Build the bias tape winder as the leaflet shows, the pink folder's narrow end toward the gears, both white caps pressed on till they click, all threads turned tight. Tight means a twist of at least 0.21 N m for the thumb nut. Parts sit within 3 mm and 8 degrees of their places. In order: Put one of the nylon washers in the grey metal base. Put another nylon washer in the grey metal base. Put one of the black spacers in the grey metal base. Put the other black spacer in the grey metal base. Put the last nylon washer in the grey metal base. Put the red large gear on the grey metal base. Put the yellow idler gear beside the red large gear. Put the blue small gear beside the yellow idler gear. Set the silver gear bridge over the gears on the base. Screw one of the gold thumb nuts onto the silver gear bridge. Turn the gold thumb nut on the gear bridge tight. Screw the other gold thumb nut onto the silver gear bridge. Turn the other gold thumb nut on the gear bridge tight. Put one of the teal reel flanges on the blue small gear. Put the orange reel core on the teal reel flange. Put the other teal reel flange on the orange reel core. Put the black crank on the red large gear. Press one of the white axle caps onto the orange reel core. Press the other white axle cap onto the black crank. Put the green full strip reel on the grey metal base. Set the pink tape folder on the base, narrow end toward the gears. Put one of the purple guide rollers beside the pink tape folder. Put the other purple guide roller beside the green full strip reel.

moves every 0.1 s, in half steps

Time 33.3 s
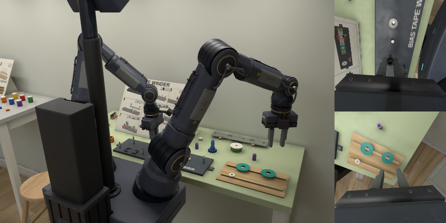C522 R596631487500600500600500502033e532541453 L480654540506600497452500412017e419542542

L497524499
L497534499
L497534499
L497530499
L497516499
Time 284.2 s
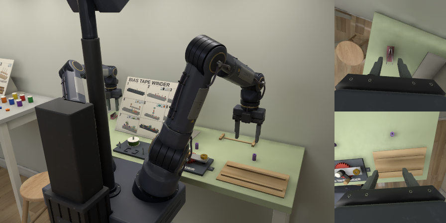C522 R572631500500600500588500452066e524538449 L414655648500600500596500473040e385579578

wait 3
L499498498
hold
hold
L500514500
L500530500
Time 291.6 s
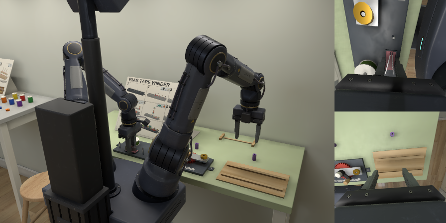C522 R572631500500600500588500452066e524538449 L453663540500600500452500412023e396555562

hold
hold
L499500498
hold
hold
R508508510502500499467 L499478498
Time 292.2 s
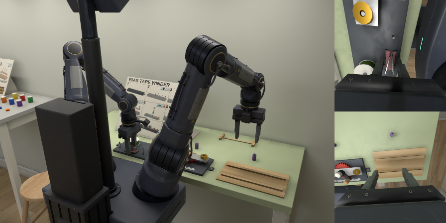C522 R572631500500600500588500452066e524538449 L453663540500600500452500412033e396555562

R517520523 L496456502
R530532538500500500500 L484444513500496500500
R539542549 L472440527500490500500
R543548556e531520593 L453450542500484500500
R542548555 L437462555500478500500
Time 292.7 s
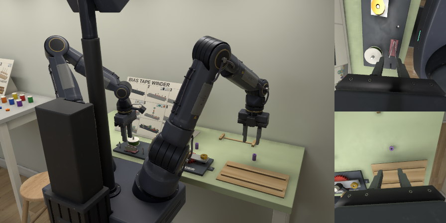C522 R581641512500600500588500452033e531541468 L447649546500600500458500409033e382546543

R535546547 L428472565500474500500
R530546538 L424476569500474500500
R520540523 L424478569500474500500
R509534511 L424476569500474500500
R502518504 L426476568501474502500
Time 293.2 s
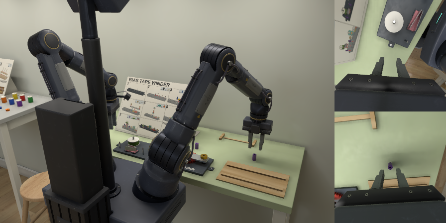C522 R588652520500600500588500452033e538548482 L430643563501600500480500402033e385538518

L424478569501474502500
L422478570501474502500
L424478569501474502500
L426478568500474500500
L424478569500474500500
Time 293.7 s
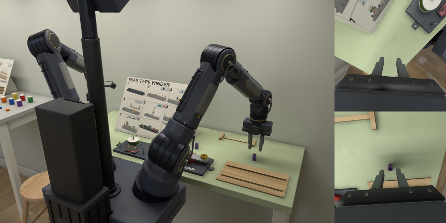C522 R588653521500600500588500452033e538549482 L407636584501600500507500400033e383539521

L425480567501474502500
L430480564501476502500e465522535
L444484552500480500500e466522533
L459490534500486500500
L479494516501492502500
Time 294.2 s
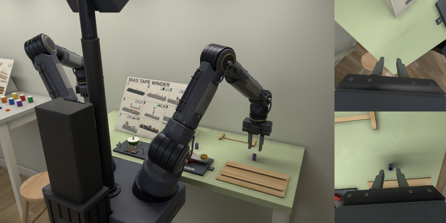C522 R588653521500600500588500452033e538548482 L391632600501600500527499404033e375544529

L493496504
hold
hold
R499512498
R500526496
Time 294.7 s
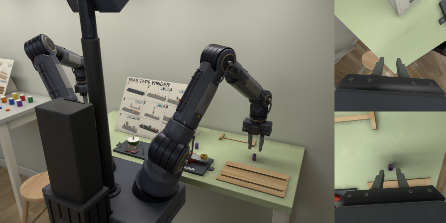C522 R588654521500600500588500452033e538549483 L390632601500600500528500404033e375544529

R500532496
R501530497
R499528498
R499522498
R499512498
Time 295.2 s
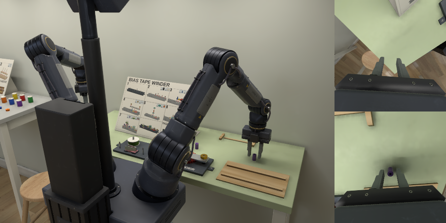C522 R588663521500600500588500452033e541552486 L390632601500600500528500404033e375544529

hold
hold
R499498498500500500478
hold
hold
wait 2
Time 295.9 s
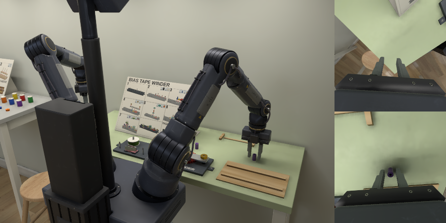C522 R588663521500600500588500452023e541552486 L390632601500600500528500404033e375544529

hold
hold
hold
R501500497500500500494
R501500497500500500504
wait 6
R497478499
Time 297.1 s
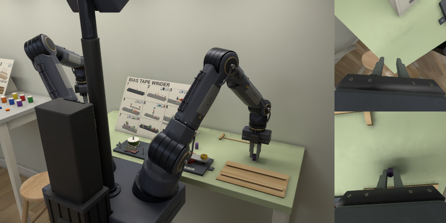C522 R588663520500600500588500452015e541552486 L390632601500600500528500404033e375544529

R491456500
R473442501
R449442503
R425452505
R410468506
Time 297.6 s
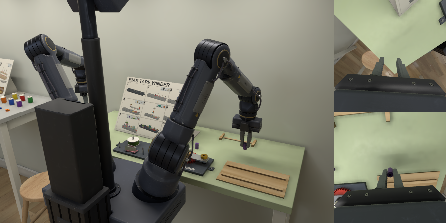C522 R575649522500600500588500452015e532544478 L390632601500600500528500404033e375544529

R402478509
R397482509
R396482507
R396484507
R397484509
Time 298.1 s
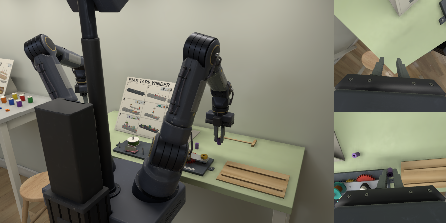C522 R547644525500600500588499452015e523538468 L390632601500600500528500404033e375544529

R395484508
R395482508
R396484507
R396484507
R395484508
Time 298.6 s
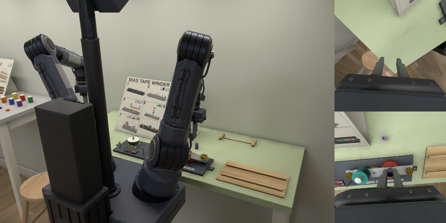C522 R518640527501600500588499452015e517536463 L390632601500600500528500404033e375544529

R396484507
R396484507e469494510
R395484508 L501498497
R395484508
R397484509
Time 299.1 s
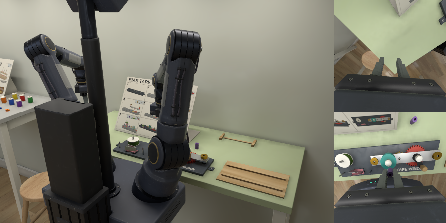C522 R489636530501600500588499452015e509535467 L390632601500600500528500404033e375544529

R403488506
R412500505
R427514504
R446532505
R461548503
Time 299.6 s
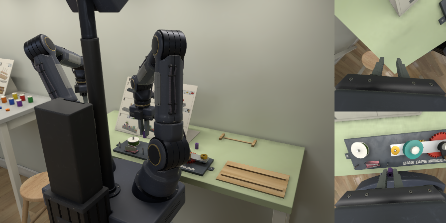C522 R469640532500600499588499452015e499535475 L390632601500600500528500404033e375544529

R479552500
R494546497
R500524496
R501506497
hold
hold
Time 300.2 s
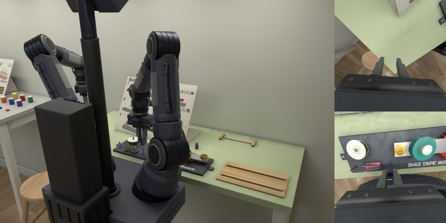C522 R467648532500600500588500452015e494537481 L390632601500600500528500404033e375544529

R501510497
R501520497
R501520497
R501516497
R501524497
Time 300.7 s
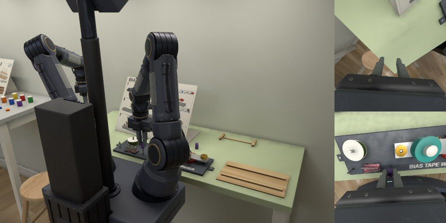C522 R467652532500600500588500452015e493538484 L390632601500600500528500404033e375544529

R499532498
R499534498
R501528497
R501516497
hold
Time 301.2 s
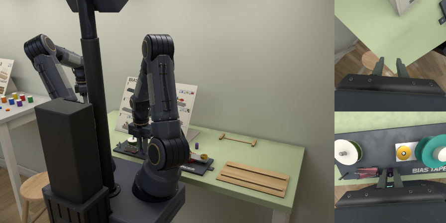C522 R467660532500600500588500452015e490540489 L390632601500600500528500404033e375544529

hold
hold
R499500498500500500510
hold
hold
hold
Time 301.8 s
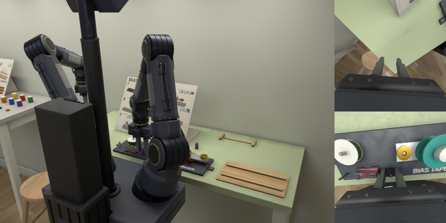C522 R467660532500600500588500452025e489540489 L390632601500600500528500404033e375544529

hold
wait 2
R501476497
R504452498
R512432500
R523424504500500500507
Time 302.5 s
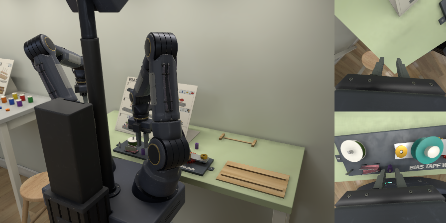C522 R468651532500600500588500452025e493537483 L390632601500600500528500404033e375544529

R546432509
R570452516
R590474523
R600492524
R605500524
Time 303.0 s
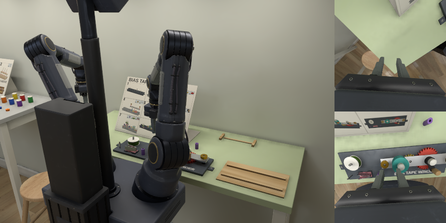C522 R488640538500600500588500452032e505536476 L390632601500600500528500404033e375544529

R603502525
R606502526
R603504525
R599510523
R590516521
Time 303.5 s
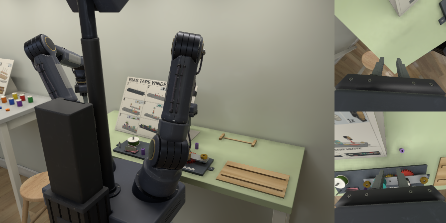C522 R516642545499600500588500452032e514539481 L390632601500600500528500404033e375544529

R571530518
R551542510
R531548506
R514542501
R504526498e495506519
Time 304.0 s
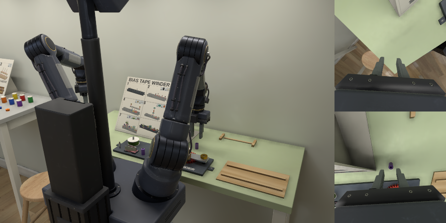C522 R529652549500600499588500452032e518543490 L390632601500600500528500404033e375544529

hold
hold
hold
R502512499
R503524496
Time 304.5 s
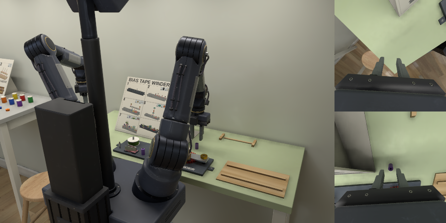C522 R529655549500600500588500452032e517543492 L390632601500600500528500404033e375544529

R503530496
R501530497
R499528498
R501524497
R501512497
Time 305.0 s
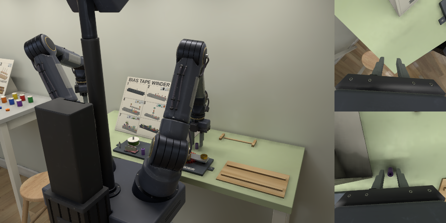C522 R529662549500600500588500452032e518546497 L390632601500600500528500404033e375544529

hold
hold
R499500498502500499478
hold
R501498497
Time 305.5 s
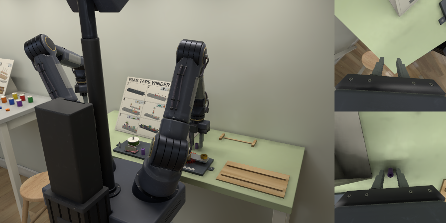C522 R529663548500600500588500452030e518546497 L390632601500600500528500404033e375544529

hold
hold
hold
R501500497500500500494
R501500497500500500504
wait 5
R497478499
R488456500
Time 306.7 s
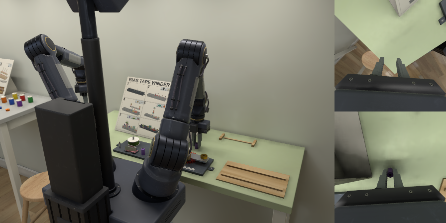C522 R529661548500600500588500452015e517545496 L390632601500600500528500404033e375544529

R464448497
R436450496
R414464497
R399474499
R395482496
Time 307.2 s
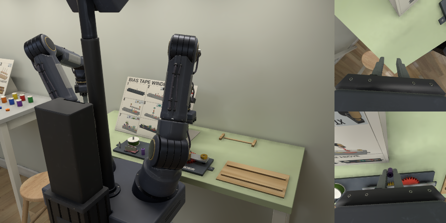C522 R510650548501600500588499452015e509540489 L390632601500600500528500404033e375544529

R391484496
R393484497
R395484496
R393486497
R393486497
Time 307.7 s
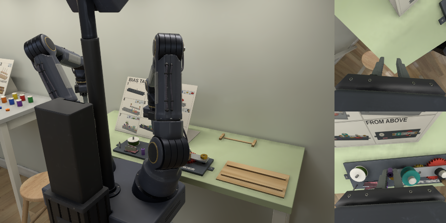C522 R480646548501600500588499452015e496539489 L390632601500600500528500404033e375544529

R395484496
R393484497
R395486496
R395490496
R407498497
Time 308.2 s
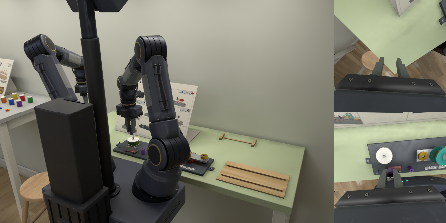C522 R451643548501600500588499452015e482541490 L390632601500600500528500404033e375544529

R428508498
R451522498
R474532498
R490524499
hold
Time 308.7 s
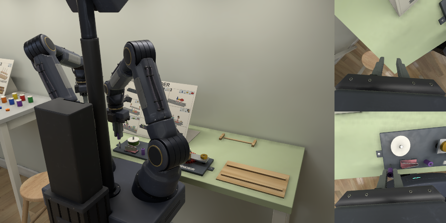C522 R439648548501600500588500452015e474545494 L390632601500600500528500404033e375544529

hold
hold
R501508497
R503518496
R503520496
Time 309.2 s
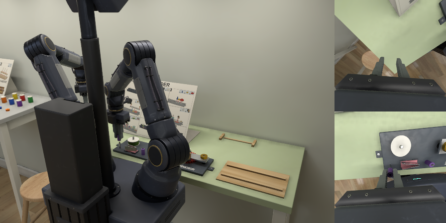C522 R439650548500600500588500452015e473546495 L390632601500600500528500404033e375544529

R501516497
R501524497
R501534497
R501534497
R501528497
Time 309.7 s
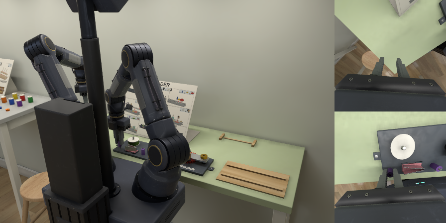C522 R439658548501600500588499452015e471548498 L390632601500600500528500404033e375544529

R501514497
R501504497
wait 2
R499500498500500500510
hold
R501500497
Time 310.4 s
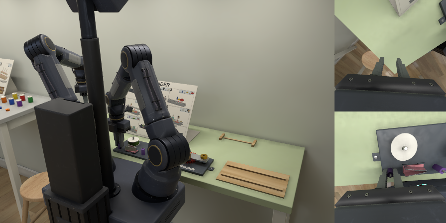C522 R439660548500600500588500452019e470549499 L390632601500600500528500404033e375544529

hold
hold
hold
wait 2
R501476497
R504454498
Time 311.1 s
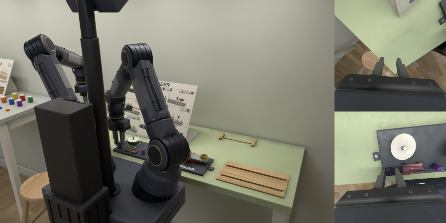C522 R439657548500600500588500452025e471548498 L390632601500600500528500404033e375544529

R518442492
R537438484
R560448476
R579468470
R594478467
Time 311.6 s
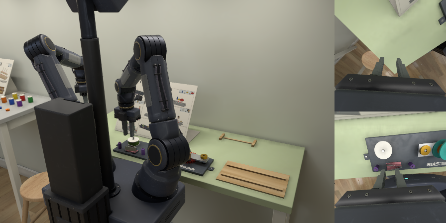C522 R454644543500600500588500452025e483540488 L390632601500600500528500404033e375544529

R597484465
R601486463e559482454
R599488464e555486451
R597488465e556488453
R601486464
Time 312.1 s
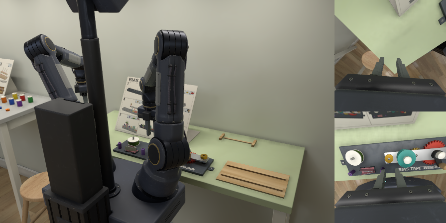C522 R481641533500600500588500452025e500535475 L390632601500600500528500404033e375544529

R599486464
R599486464500500500540
R599486464500500500540
R599488464499500498540
R601486463499500498540
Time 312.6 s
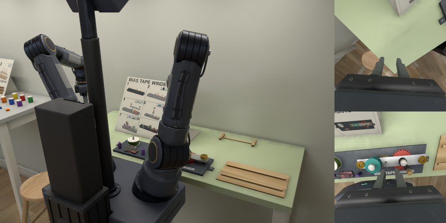C522 R508637524499600500588501452029e515535460 L390632601500600500528500404033e375544529

R599486464499500498540
R597488465499500498534
R598488466
R598486466
R601486464
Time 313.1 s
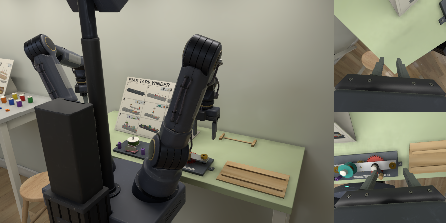C522 R535634515499600500588500452070e521538448 L390632601500600500528500404033e375544529

R597486465
R600486465
R598486466
R592488468
R572494474
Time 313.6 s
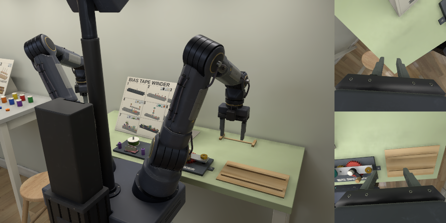C522 R561631506500600500588500452070e522538447 L390632601500600500528500404033e375544529

R547498481
R522500490
hold
hold
hold
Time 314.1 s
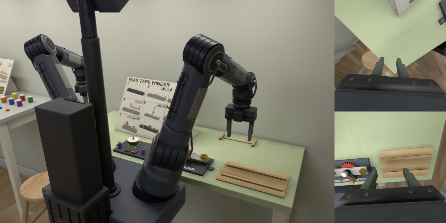C522 R566631504500600500588500452070e522538449 L390632601500600500528500404033e375544529

hold
hold
hold
hold
hold
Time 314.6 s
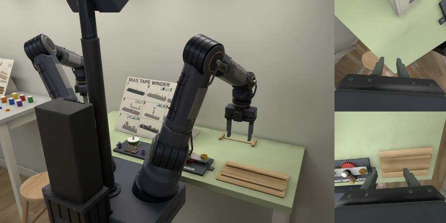C522 R566631504500600500588500452070e522538449 L390632601500600500528500404033e375544529

hold
hold
hold
hold
hold
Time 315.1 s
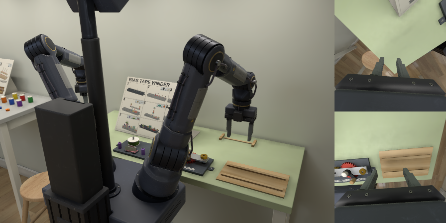C522 R566631504500600500588500452070e522538449 L390632601500600500528500404033e375544529

done
